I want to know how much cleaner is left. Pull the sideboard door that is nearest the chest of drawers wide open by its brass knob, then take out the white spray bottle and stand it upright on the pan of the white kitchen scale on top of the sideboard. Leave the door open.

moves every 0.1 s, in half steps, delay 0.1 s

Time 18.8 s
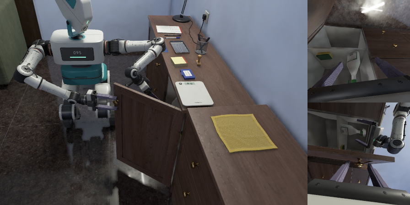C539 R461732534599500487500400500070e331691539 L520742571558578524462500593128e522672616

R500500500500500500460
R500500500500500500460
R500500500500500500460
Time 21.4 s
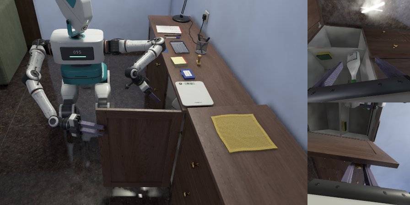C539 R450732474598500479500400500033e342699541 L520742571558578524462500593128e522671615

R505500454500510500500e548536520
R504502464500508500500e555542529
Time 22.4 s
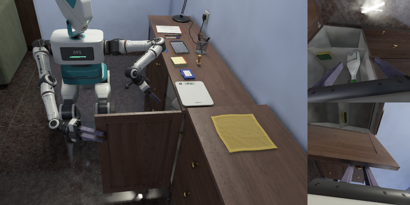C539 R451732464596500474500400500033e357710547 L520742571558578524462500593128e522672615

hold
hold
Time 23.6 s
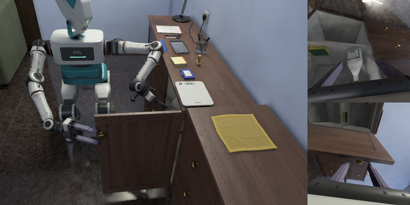C539 R442733464596500472500400500070e343703541 L532751565564567538449500586128e518673603

R420500525 L561546475513480479500e468550432
R418500528 L558546483512480481500e469562442
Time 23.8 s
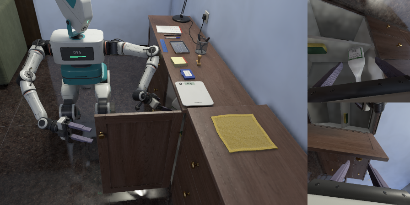C539 R434732466596500472500400500070e332699540 L539757562565559547442499581128e515677594

R424500529 L551546492512482483500
R435500524 L542538501510486485500
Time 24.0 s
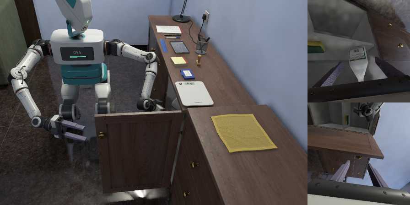C539 R425732469596500472500400500070e321697539 L546762561565552556435499576128e511684587

R451504520 L531530510507490489500
R472502515 L519520510505494495500
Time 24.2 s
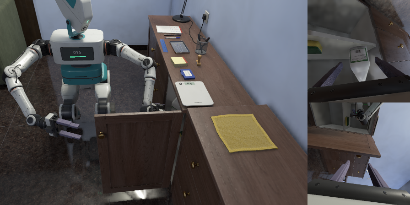C539 R418732472596500472500400500070e313695541 L550766562564546562431500572128e507691582

R489500507
hold
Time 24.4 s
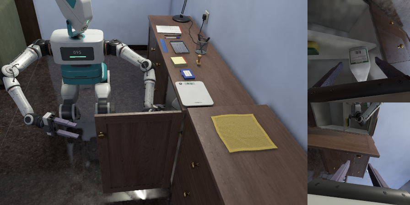C539 R416732473596500473500400500070e310694541 L551768563563544564429500571128e505694581

hold
hold
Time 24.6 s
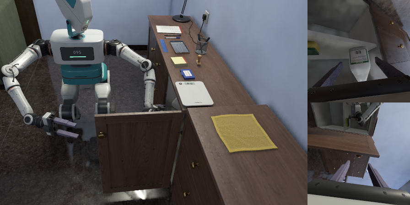C539 R416732473596500473500400500070e310694541 L551768562564544563430500571128e505694581

hold
L514504516
L530508532e525504529
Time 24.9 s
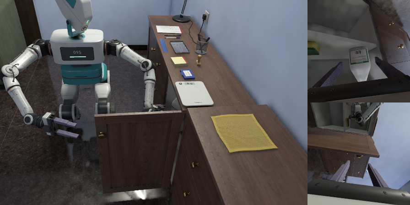C539 R416732473596500473500400500070e310694541 L551768562564544563430500571128e506694581

L541512543e532510538
L547514548500500500496e531508542
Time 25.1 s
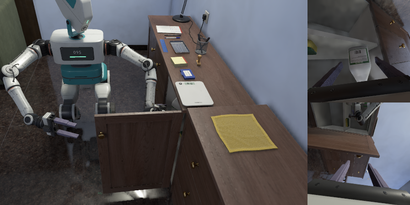C539 R416732473596500473500400500070e310694541 L555768566564545563430500571128e508694584

L547512546e527504540
L540510539e522504535
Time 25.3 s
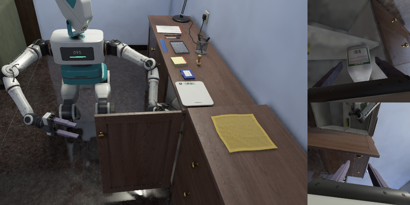C539 R416732473596500473500400500070e310694541 L560770571564544563429500571128e512695589

L532508532e519510530
L527506525500500500496e515510528
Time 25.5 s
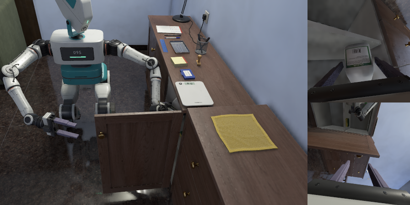C539 R416732473596500473500400500070e310694541 L564771576564545563430500571124e514696593

L516504514e508504517
L505502505e502498504
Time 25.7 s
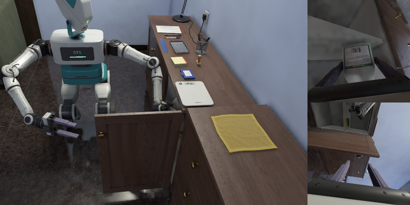C539 R416732473596500473500400500070e310694541 L567772579564545563430500571120e516697596

hold
L498500500500500500496
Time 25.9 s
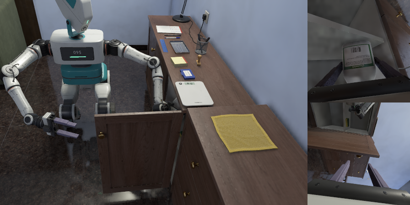C539 R416732473596500473500400500070e310694541 L568772579564545563430500571120e516697596

hold
L500500500500500500496
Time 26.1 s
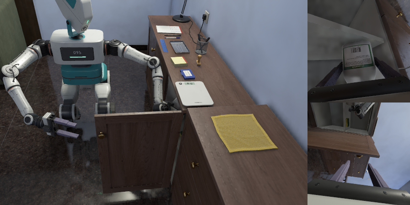C539 R416732473596500473500400500070e310694541 L568772579564545563430500571116e516697596

hold
L500500500500500500496
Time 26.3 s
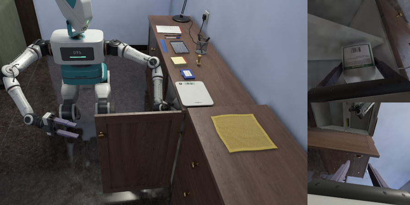C539 R416732473596500473500400500070e310694541 L568772579564545563430500571112e516697596

hold
L500500500500500500496
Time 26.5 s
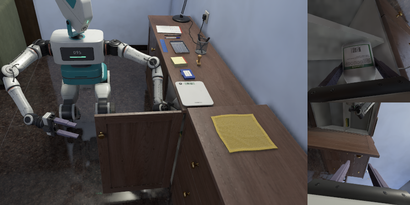C539 R416732473596500473500400500070e310694541 L568772579564545563430500571108e516697596

hold
L500500500500500500496
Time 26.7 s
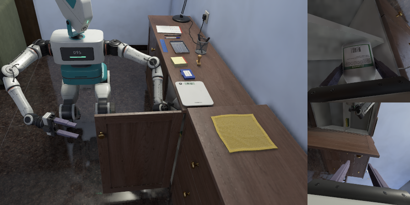C539 R416732473596500473500400500070e310694541 L568772579564545563430500571104e516697596

hold
L500500500500500500496
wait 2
L493488489500502500500
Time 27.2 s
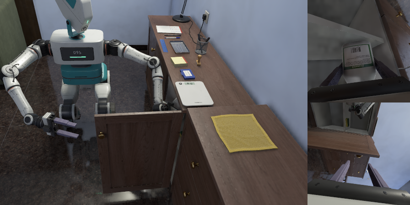C539 R416732473596500473500400500070e310694541 L568772579564545563430500571103e516697596

L483478478500506500500
L472470462500514498500
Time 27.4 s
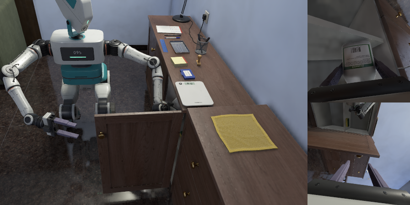C539 R416733473596500473500400500070e310694541 L567771578564545562431500572103e516696596

L462470449500520498500
L452476432500524500500
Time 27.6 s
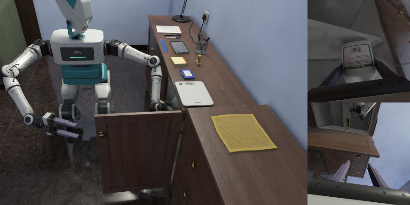C539 R416732473596500473500400500070e310694541 L563768573569545558436500577103e516695596

L443480421500530500500
L440484416500534500500e476486461
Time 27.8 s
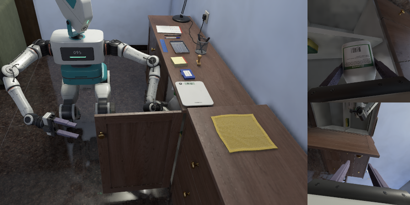C539 R416732473596500473500400500070e310694541 L558766565574545550444500583103e515694594

L440484414500534500500
L442472414500532500500
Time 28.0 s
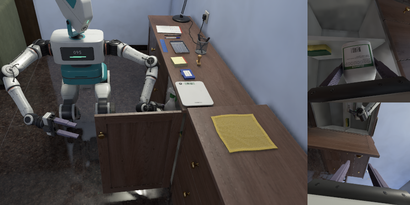C539 R416732473596500473500400500070e310694541 L551765556580544540456500590103e513692590

L446460417500532500500
L451440424498530500500
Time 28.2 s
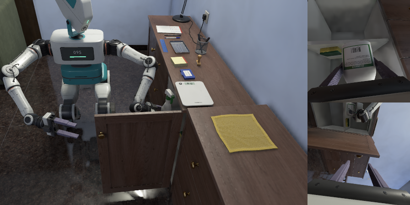C539 R416732473596500473500400500070e310694541 L545762546585545530467500594103e510691586

L458426430498526500500e488460486
L469416440500522500500e491454493
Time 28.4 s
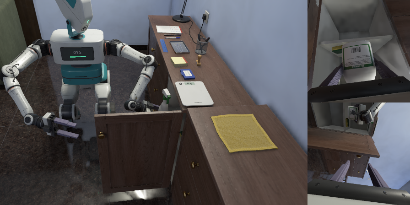C539 R416732473596500473500400500070e310694541 L540755538587545520478500598103e508688584

L474410449500520500500e494452499
L481404455500518500500e497452506
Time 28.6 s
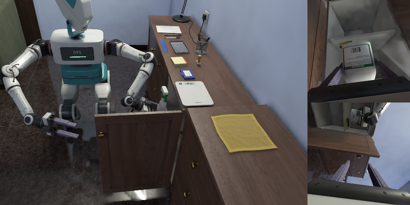C539 R416732473596500473500400500070e310694541 L536746531589545512486500599103e507683583

L485400460500516498500e497454508
L490398467498512498500e497454510
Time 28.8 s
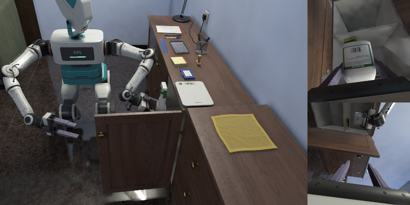C539 R416733473596500473500400500070e310694541 L535736527589545506493499600103e507677583

L491396471498510500500e497454512
L495396473500510500500e496456514
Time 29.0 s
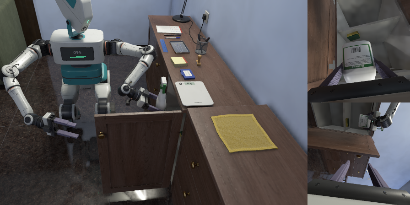C539 R416732473596500473500400500070e310694541 L534724523589545502498500600103e506672585

L497394475498510498500e494458513
L501394476498510498500e494460513
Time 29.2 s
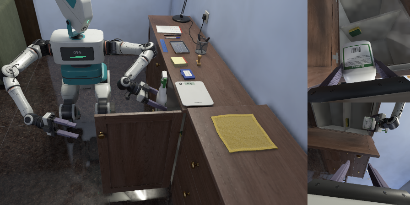C539 R416733473596500473500400500070e310694541 L533713520589545499502500600103e506668586

L505394478500508500500e492460513
L509396479498508500500e490460513
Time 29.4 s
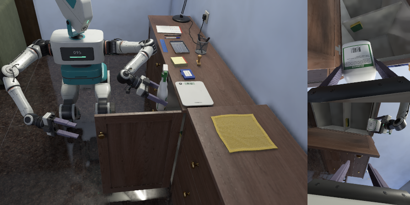C539 R416732473596500473500400500070e310694541 L534702518589545496505500600103e506663588

L515396478498510498500e492464515
L527398479498510498500e494468515
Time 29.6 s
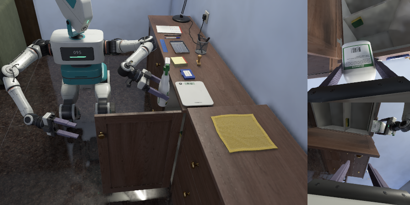C539 R416732473596500473500400500070e310694541 L535691515589545493508500600103e504659589

L538404482498510500500e496472516
L556418487498510500500e504482521
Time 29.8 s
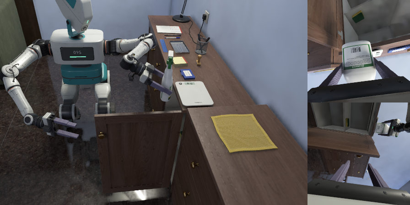C539 R416732473596500473500400500070e310694541 L539680513589545489512500599103e504655590

L573436493498508498500e510492521
L591462501498506498500e517502522
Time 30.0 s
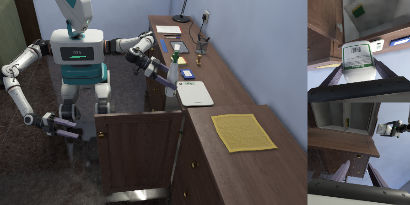C539 R416733473596500473500400500070e310694541 L546672512588545486516500599103e504653593

L596484505e522512521
L588500505e518516516
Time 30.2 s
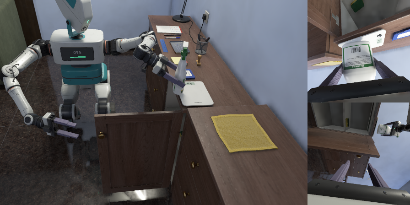C539 R416732473596500473500400500070e310694541 L556669512588545485517500598103e505653595

L574506503500502498500e515516512
L556510503e513516512
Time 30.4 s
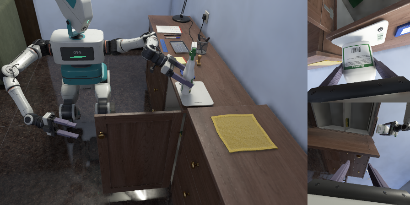C539 R416732473596500473500400500070e310694541 L566670512588545484518500598103e507655596

L540514501498502500500e511514507
L527516497e508510503
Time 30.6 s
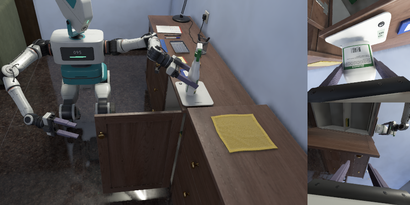C539 R416732473596500473500400500070e310694541 L572671513588545484519500598103e509656597

L518514498e504508498
L510508501e502504498
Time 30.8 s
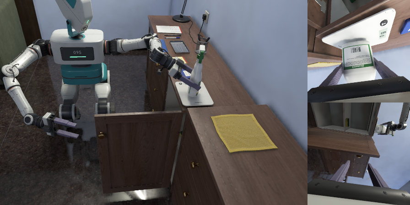C539 R416732473596500473500400500070e310694541 L575673513588545483519500598103e510658598

L502502500
hold
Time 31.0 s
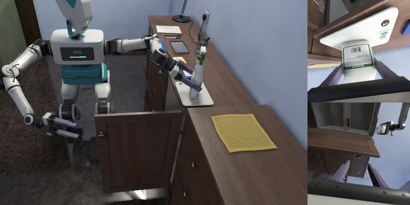C539 R416733473596500473500400500070e310694541 L576675513588545483519500598103e510659598

hold
hold
hold
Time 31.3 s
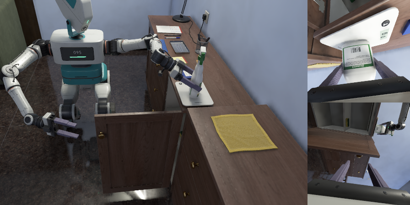C539 R416732473596500473500400500070e310694541 L576675512588545483519500598103e510659598

L496494502
L496492502
hold
